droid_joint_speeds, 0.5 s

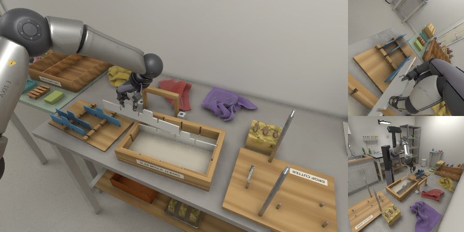R joints 137 26 -59 85 -120 82 39, 365 -466 163, 2 1 -100, 63 78 2, 20, tips 13 16 105, 12 60 105, 5 38 53, -9 36 47. Torso joints 767. Base. Camera -239 -484 651, 71 -17 -68, -25 -97 -2

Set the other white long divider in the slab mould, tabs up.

[0.05, 0.44, -0.32, -0.31, -0.18, 0.26, -0.30, 0.94, 0.000, 0.000, 0.000, 0.000, 0.000, 0.000, 0.000, 0.000, 0.000, 0.000, 0.000, 0.000, 0.000, 0.000, 0.000, 0.000]
